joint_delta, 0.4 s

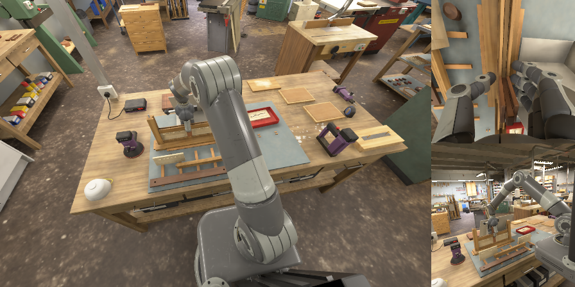R joints -16 42 0 85 -16 55 3, 685 179 147, 9 1 -100, 100 1 9, 29, tips 0 -27 176, 30 26 179, 0 25 178, -30 25 178. Torso joints 866. Base. Head -11 53. Camera 13 143 847, 59 -11 -80, -19 -98 0

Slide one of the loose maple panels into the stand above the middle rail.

R500497500499499504499507t500496500i500504500m500503500r500503500 B500500500
